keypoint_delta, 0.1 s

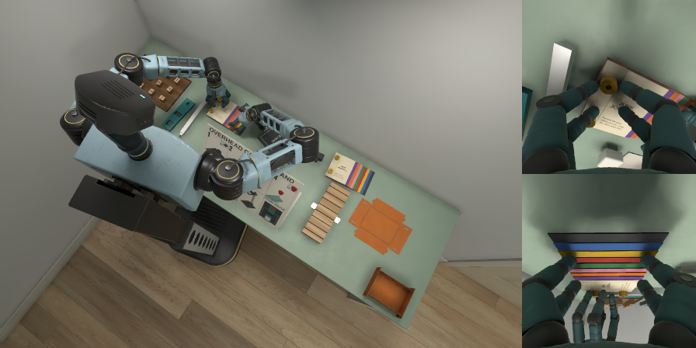R -125 1219 647, -49 82 31, -54 0 -84, 76, tips 18 -46 131, 19 46 131, -19 46 131, -19 -46 131. L -218 1212 732, -1 100 -8, 99 0 -14, 25, tips 19 21 131, 19 -21 131, -19 -21 131, -19 21 131. Base. Camera 2009, -2 95 30, 100 2 0

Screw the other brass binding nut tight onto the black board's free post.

R500506500497500496502500503t500500500i500497501m500501500r500500500 L505501502511499533514499471t500500500i500500500m500500500r500500500 B500500500
